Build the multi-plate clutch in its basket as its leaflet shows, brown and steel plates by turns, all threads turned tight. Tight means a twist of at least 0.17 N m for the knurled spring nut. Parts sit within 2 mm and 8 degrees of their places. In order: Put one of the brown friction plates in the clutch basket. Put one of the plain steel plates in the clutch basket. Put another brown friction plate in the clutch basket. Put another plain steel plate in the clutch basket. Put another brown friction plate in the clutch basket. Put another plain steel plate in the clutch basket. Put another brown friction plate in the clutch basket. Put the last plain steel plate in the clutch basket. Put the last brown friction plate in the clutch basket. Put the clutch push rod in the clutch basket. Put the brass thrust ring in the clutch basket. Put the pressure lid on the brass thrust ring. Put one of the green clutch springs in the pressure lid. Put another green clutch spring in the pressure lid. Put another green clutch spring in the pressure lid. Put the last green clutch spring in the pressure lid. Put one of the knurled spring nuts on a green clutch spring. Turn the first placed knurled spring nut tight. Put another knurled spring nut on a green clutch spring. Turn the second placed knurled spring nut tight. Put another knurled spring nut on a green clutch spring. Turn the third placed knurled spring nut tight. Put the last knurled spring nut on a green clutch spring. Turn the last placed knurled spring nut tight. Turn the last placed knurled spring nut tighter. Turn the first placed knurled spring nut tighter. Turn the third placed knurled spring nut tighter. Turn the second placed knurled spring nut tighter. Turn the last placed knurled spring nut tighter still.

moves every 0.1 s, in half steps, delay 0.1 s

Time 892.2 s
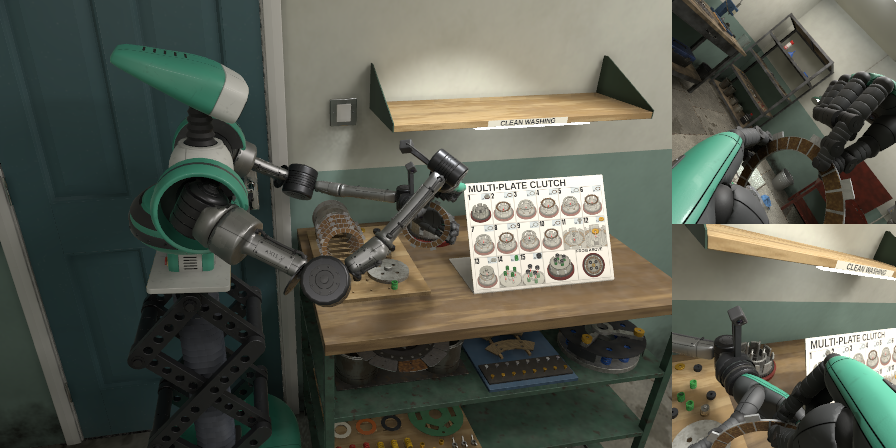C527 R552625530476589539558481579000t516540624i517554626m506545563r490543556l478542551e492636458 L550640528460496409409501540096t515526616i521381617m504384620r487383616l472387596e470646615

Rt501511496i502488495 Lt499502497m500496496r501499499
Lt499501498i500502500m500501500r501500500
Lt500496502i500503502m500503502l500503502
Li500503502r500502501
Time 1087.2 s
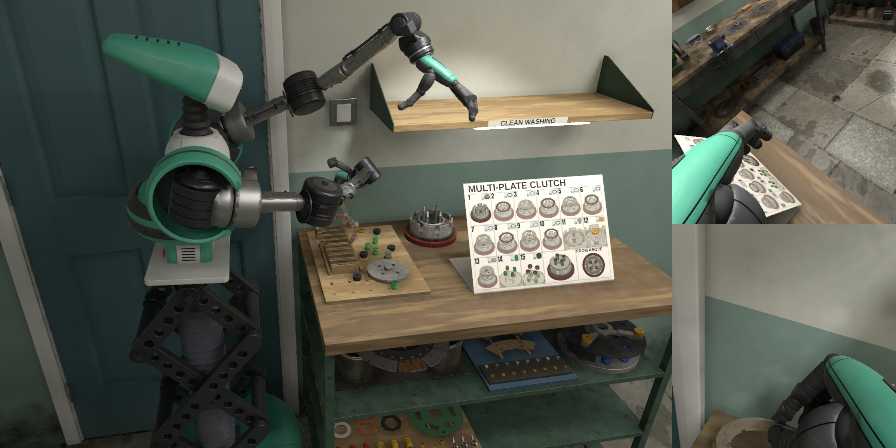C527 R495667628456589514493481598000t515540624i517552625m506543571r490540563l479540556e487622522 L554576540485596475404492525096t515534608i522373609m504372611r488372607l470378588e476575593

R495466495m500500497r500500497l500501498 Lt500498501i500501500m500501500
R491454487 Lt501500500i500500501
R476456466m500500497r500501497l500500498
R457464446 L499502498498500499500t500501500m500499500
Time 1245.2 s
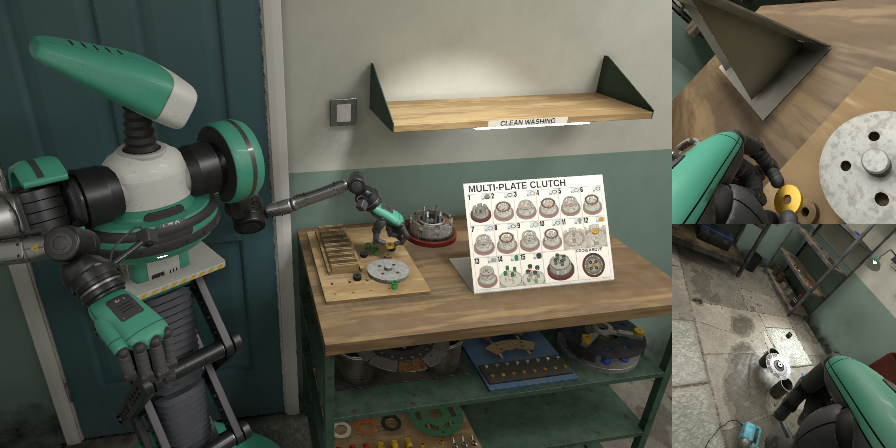C527 R433630388511599492579486440004t515532625i516561626m507543574r490540566l479539559e323594406 L538687587500600499400500505012t517473607i518435608m507456564r490459558l478459552e433661589

L497500501500490500500
hold
hold
L500498500
L500504500
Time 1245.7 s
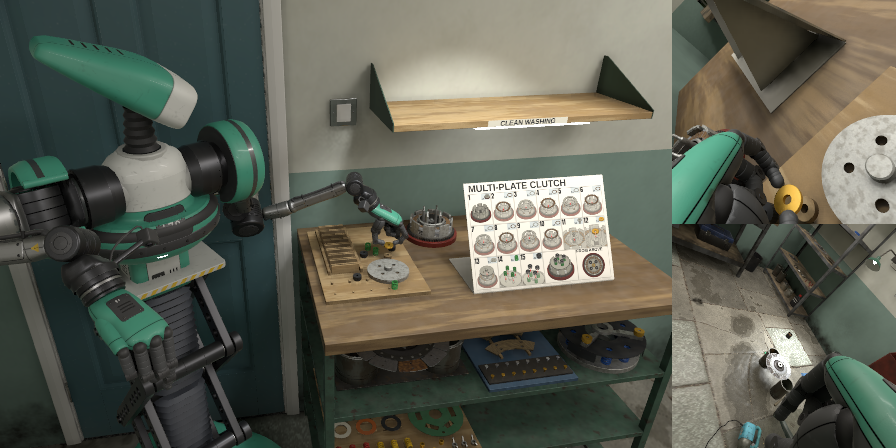C527 R433630388511599492579486440004t515532625i516561626m507543574r490540566l479539559e323594406 L537687587500600499400500498012t517473607i518435608m507456564r490459558l478459552e432663587

L499514502502502501500
L499526502
L501534503
L502534501
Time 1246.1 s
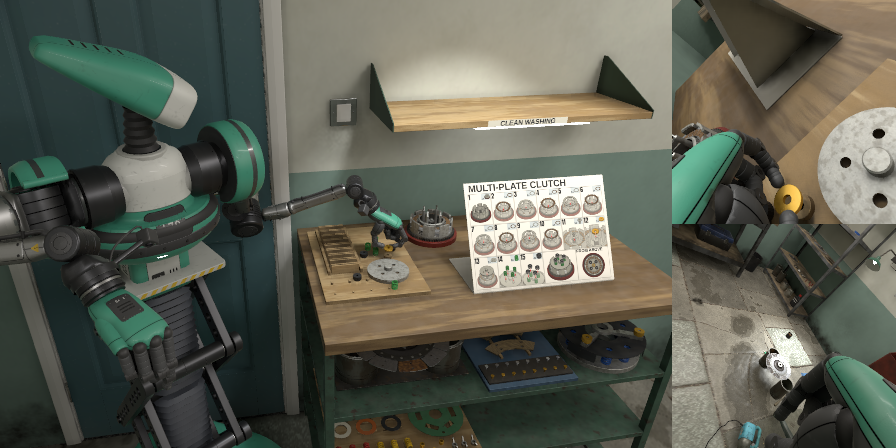C527 R433630388511599492579486440004t515532625i516561626m507543574r490540566l479539559e323594406 L537690587500600500400500499012t517473607i518435608m507456564r490459558l478459552e431663587

L500522500
L500512500
hold
hold
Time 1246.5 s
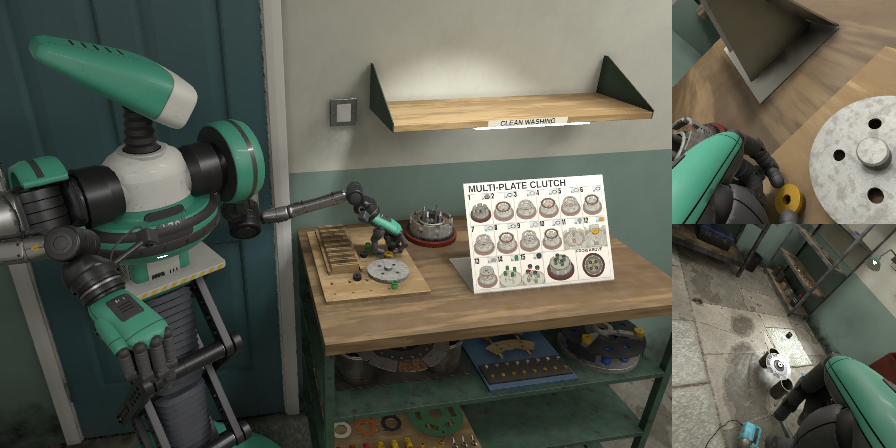C527 R433630388511599492579486440004t515532625i516561626m507543574r490540566l479539559e323594406 L537694588500600500400500499012t518473607i518435608m507456564r490459558l478459552e431664586

hold
Li500504499r500499500
Lt500499500i500501500
Lt500501500i500499500r500501500
Lt500502500r500501500
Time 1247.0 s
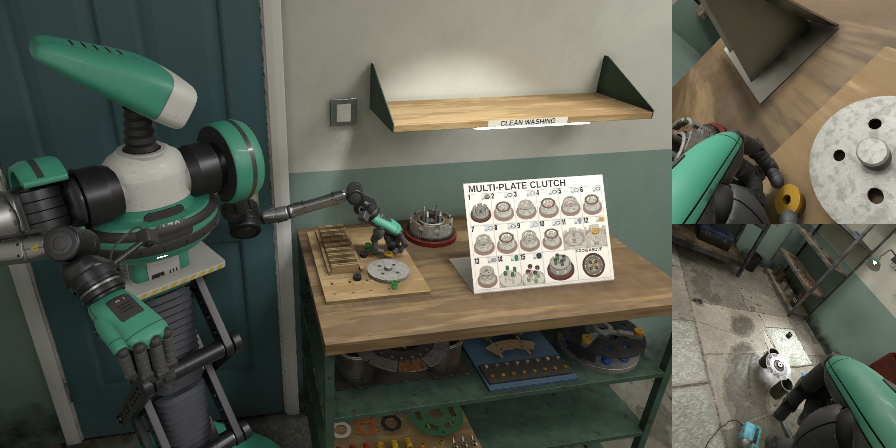C527 R432630388511599492579486440004t515532625i516561626m507543574r490540566l479539559e323594406 L537694588500600500400500499012t518473607i518435608m507456564r490458558l478459552e431664586

Lt500503500i500497500
Lt500503500i500497500
Lt499505500i499494500m500501504r500500502l500501502
Lt499503500i499495500m500500506r500502503
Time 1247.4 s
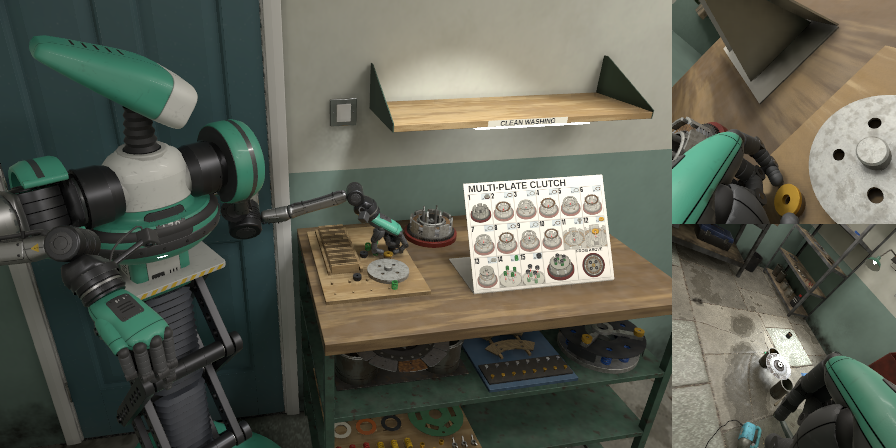C527 R433630388511599492579486440004t515532625i516561626m507543574r490540566l479539559e323594406 L537695588500600500400500499016t518476607i518433608m507456564r490459558l478459552e431664586

Lm500500506r500501506l501502503
Lm500500505l501502503
Lm500500504l501501503
Lr500500502l500500502
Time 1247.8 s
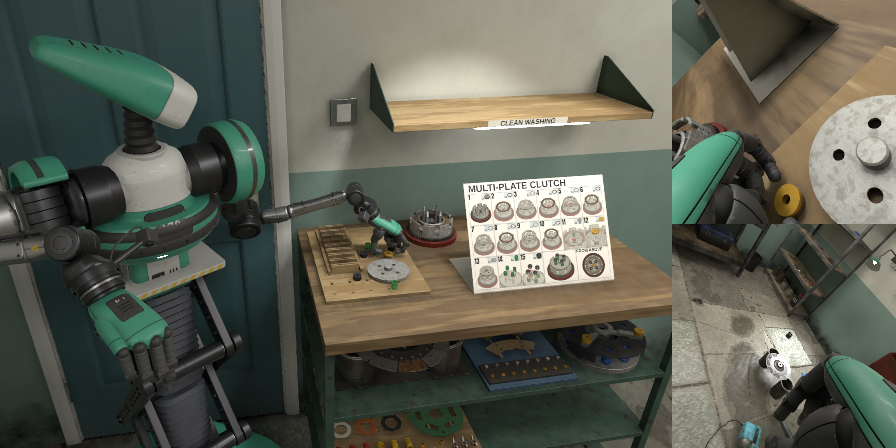C527 R433630388511599492579486440004t515532625i516561626m507543574r490540566l479539559e323594406 L537695588500600500400500499022t517479607i517428608m507456571r490460563l479461556e431664586

Ll500500502
Lr500499502
Ll500500502
L500498500
L500486500
L499470502
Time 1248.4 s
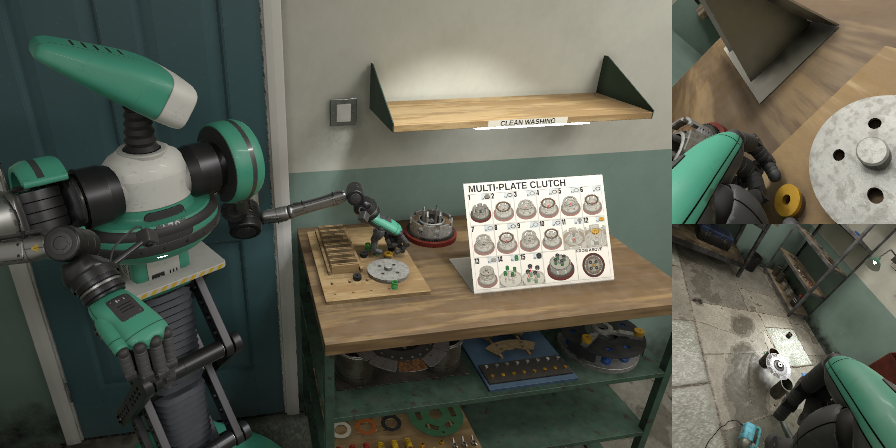C527 R433630388511599492579486440004t515532625i516561626m507543574r490540566l479539559e323594406 L537695588500600500400500499022t517479607i517428608m507456574r490460566l478461560e431664586

L499452502
L499440502
L500444500
L500460500
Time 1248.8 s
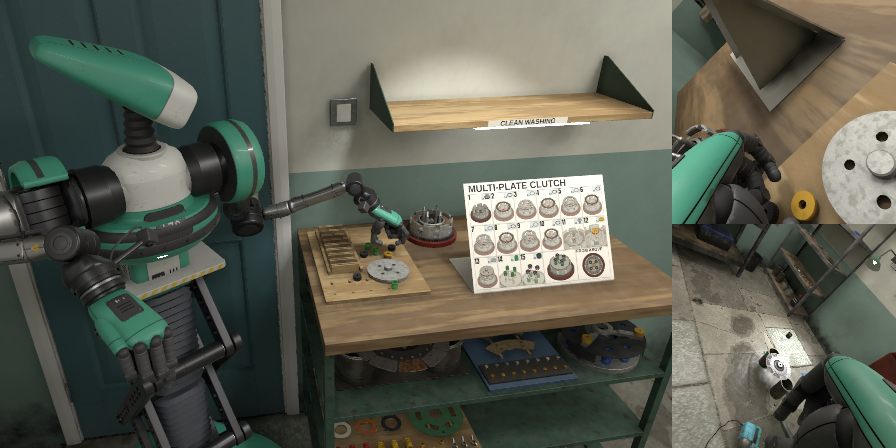C527 R433630388511599492579486440004t515532625i516561626m507543574r490540566l479539559e323594406 L537686588500600500400500499022t517479607i517428608m507456574r490459567l478461560e432662588

L500480500
hold
hold
hold
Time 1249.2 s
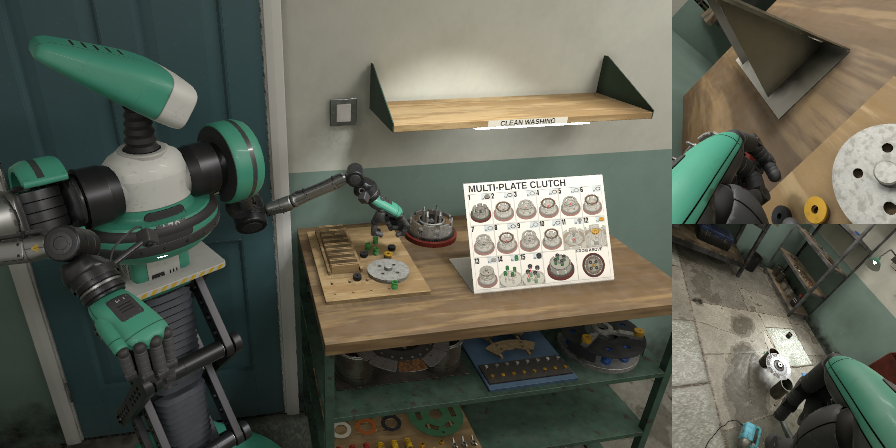C527 R433630388511599492579486440004t515532625i516561626m507543574r490540566l479539559e323594406 L537680588500600500400500499022t517479607i517428608m507456574r490459567l478461560e434661589

Lt500501501i500499502
Lt501505508i499492510
Lt502516515i498480516
Lt500526515i499474513
Lt499526507i500481505
Lt498516501i501489499
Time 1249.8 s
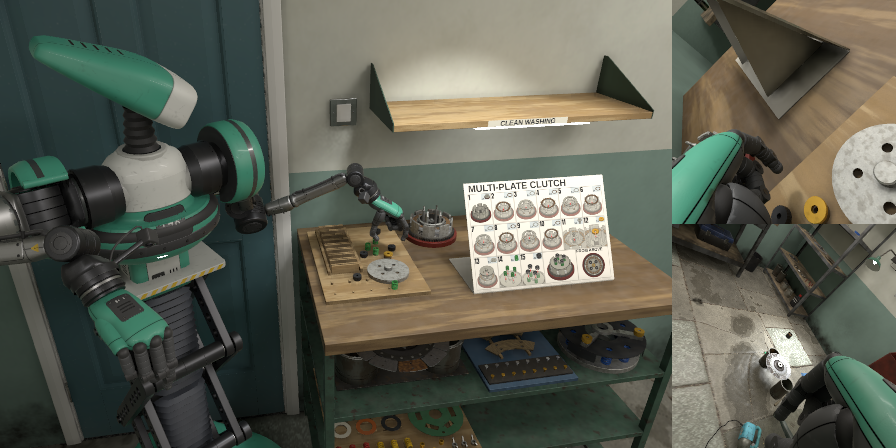C527 R433630388511599492579486440004t515532625i516561626m507543574r490540566l479539559e323594406 L537680588500600500400500499049t518495623i514406625m507456574r490459567l478461560e434661589

Lt498508499
hold
hold
L499500497506496501500t500491501i500506501
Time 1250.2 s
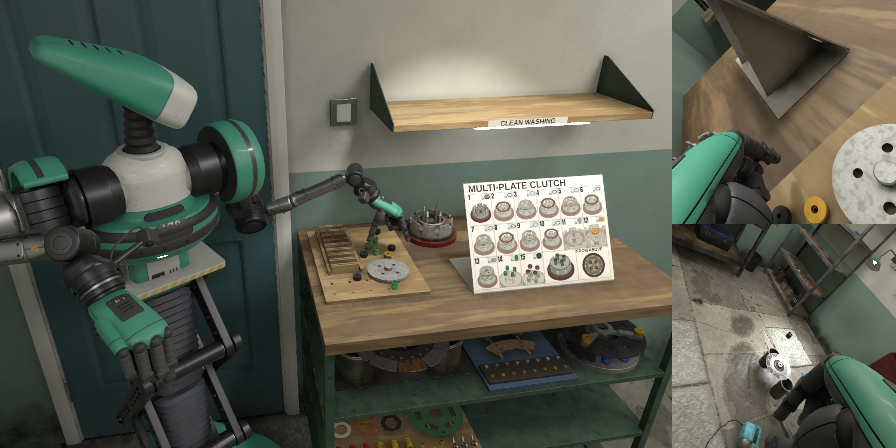C527 R433630388511599492579486440004t515532625i516561626m507543574r490540566l479539559e323594406 L537680588500600500400500499070t516511623i515397625m507456574r490459567l478461560e434661589

L500502496512488503500t500485502i500512501
L501504494523476504500t500484501i500511500
L502508492529466506500t500487500i500506499
L502508489534462506500t500489500i500507499
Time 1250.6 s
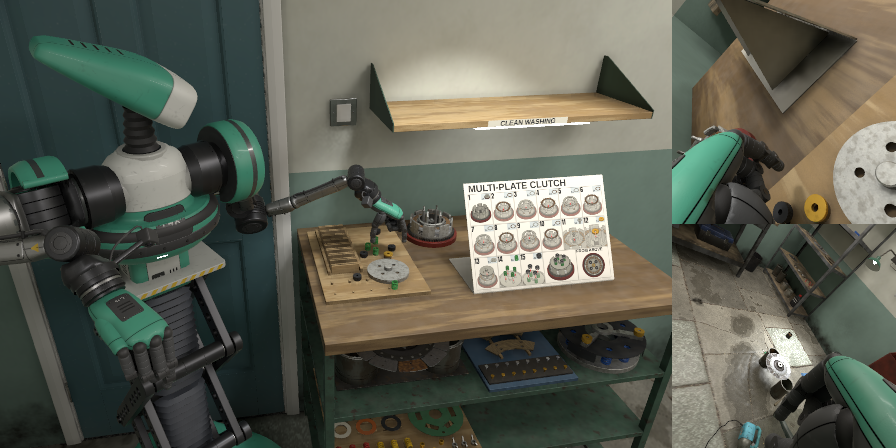C527 R433630388511599492579486440004t515532625i516561626m507543574r490540566l479539559e323594406 L537681588497600509401498490051t515498625i515409626m507456574r490459567l478461560e435661589

L503508490534462506500t500487500i500511500
L501506494527470505500t500489500i500512500
L502504497519480504500t500501500i500504500
Lt500497500i500504500m500500499r500500499l501500499
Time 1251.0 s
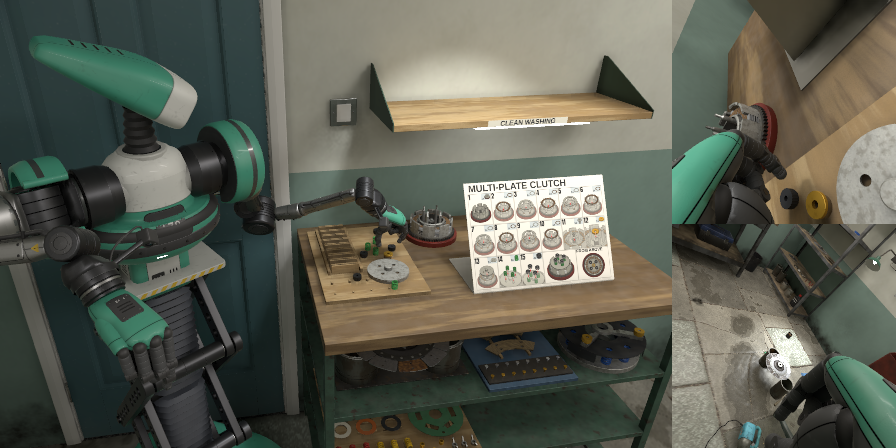C527 R433630388511599492579486440004t515532625i516561626m507543574r490540566l479539559e323594406 L537683586489595529407500464030t515483625i515420626m507456574r490459567l478461560e442662588

Lt500501500m500500501l501500500
L500498500500500500500t500497500i500505500m500500501
Li500502500
L500500500t500493499i500507499m500500498r500500499l500500499
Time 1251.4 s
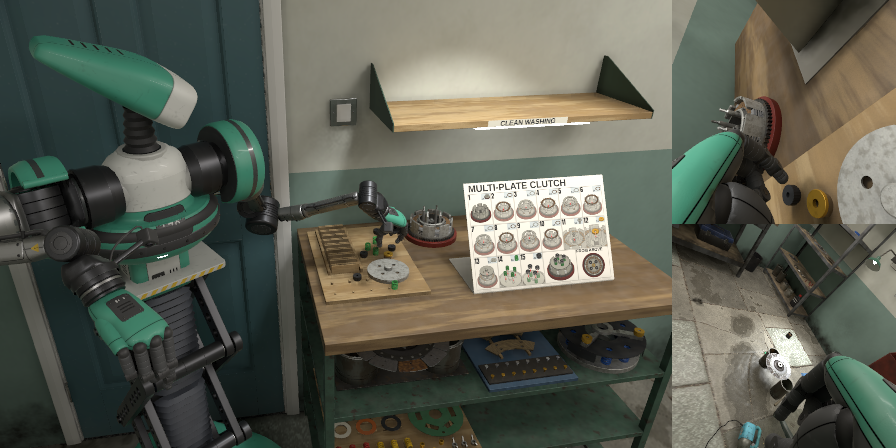C527 R433630388511599492579486440004t515532625i516561626m507543574r490540566l479539559e323594406 L537683586486594532408500461028t515483625i515425626m507456574r490460566l479461559e444662588

Lt500499500i500501500m499500500r500501500l500499500
L499512502t500495499i500505499m500500499r500500499l500500499
L501524503t500501500i500498500m500500501r500500501l500500501
L501536503
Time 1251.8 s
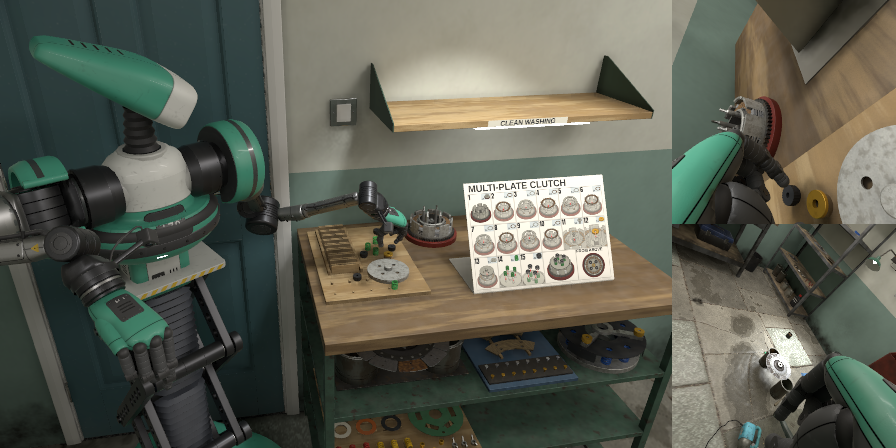C527 R433630388511599492579486440004t515532625i516561626m507543574r490540566l479539559e323594406 L537684586486594532408500461022t515479624i515429625m506456574r490460565l479461559e444662588

L500538500
L500532500
L500520500
L500510500
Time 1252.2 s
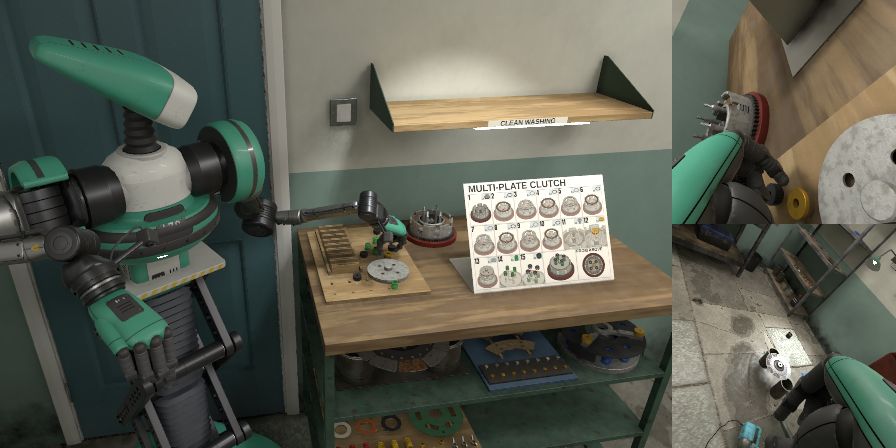C527 R433630388511599492579486440004t515532625i516561626m507543574r490540566l479539559e323594406 L537691587486594532408500461023t515479624i515427625m506456574r490460566l479461560e442663587

hold
L500500500
hold
Lt500498500i500501500
Lt500495500i500504500
hold
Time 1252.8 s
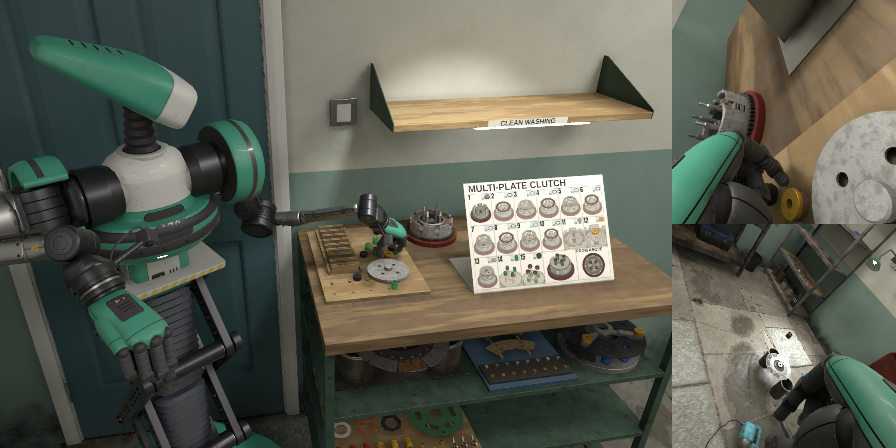C527 R433630388511599492579486440004t515532625i516561626m507543574r490540566l479539559e323594406 L537692587486594532408500461022t515479624i516427625m506456574r490460566l479461560e441663587

Lt500496500i500504500
Lt499497500i499504500
Lt499497500
Lt500497500i500504500
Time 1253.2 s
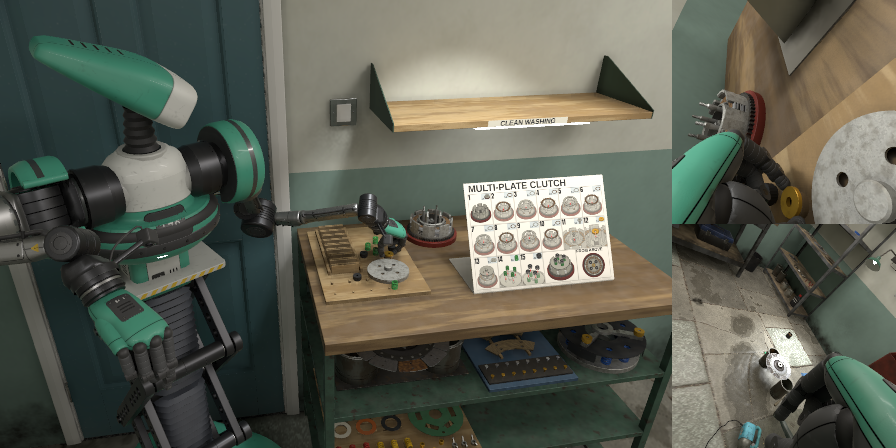C527 R433630388511599492579486440004t515532625i516561626m507543574r490540566l479539559e323594406 L537692587486594532408500461014t515474624i515432625m506456574r490460566l479461560e441663587

Lt500501500i500505500
Lt500498500i500502500
Lt501493498i501505498m500500498r500500498l500500498
Lt501490498i501506498m500500497r500500497l501500497
Lm500500497r500500497
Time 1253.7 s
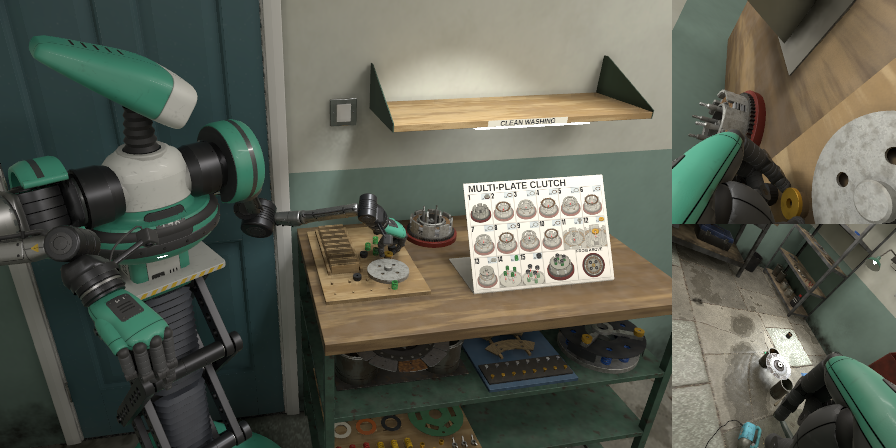C527 R433630388511599492579486440004t515532625i516561626m507543574r490540566l479539559e323594406 L537692587486594532408500461013t515473624i515434625m506456574r490460566l479461559e441663587

Li501508498m500500497r500500497l501499497
Lm500500497r500500497
Lm500500497r500500497l500500498
Lm500500497r500500497l500500498
L500492500
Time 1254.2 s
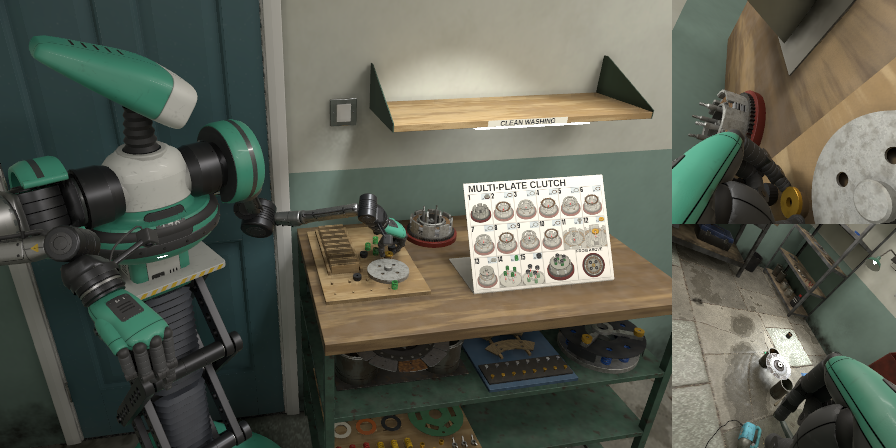C527 R433630388511599492579486440004t515532625i516561626m507543574r490540566l479539559e323594406 L537692587486594532408500461012t515472624i515435625m507456569r490460561l479460555e441663587

L500480500t501491498m500500497r500499497l500499498
L502462504
L507446509499502497500m500500497l500499498
L523440528500506493500m500499498r500499499
